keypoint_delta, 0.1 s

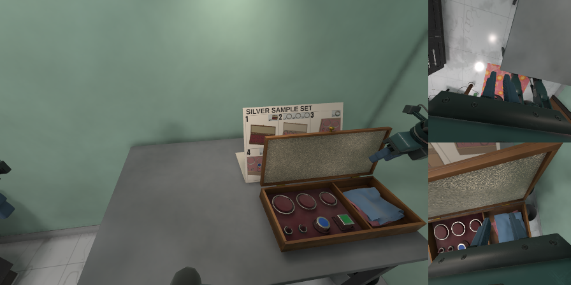R 527 373 412, -5 92 38, 99 0 15, 40. L -387 285 174, 0 100 -1, 99 0 14, 16. Base. Head -8 37. Camera 567, 0 60 80, 100 0 0

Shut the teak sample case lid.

R463460518497503493506502495 L500500500 B500500500
